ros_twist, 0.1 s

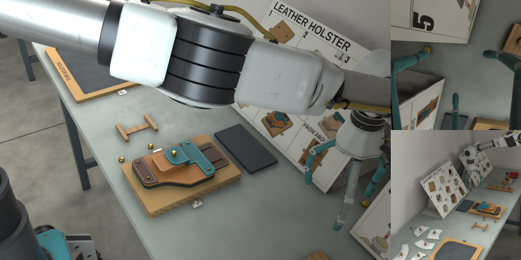R 659 -420 41, -3 1 -100, -97 24 3, 125, tips 0 -69 199, 60 35 199, -59 34 199. Base. Camera 133 -782 704, 36 67 -64, 88 -47 0

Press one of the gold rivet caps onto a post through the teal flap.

twist: {linear: {x: 0.035, y: 0.002, z: -0.020}, angular: {x: 0.00, y: 0.00, z: 0.00}}
gripper: {position: 0.125}
thumb: {thumb_x: 0.000, thumb_y: 0.000, thumb_z: 0.000}
index: {index_x: 0.000, index_y: 0.000, index_z: 0.000}
middle: {middle_x: 0.000, middle_y: 0.000, middle_z: 0.000}
cmd_vel: {linear: {x: 0.000, y: 0.000}, angular: {z: 0.00}}
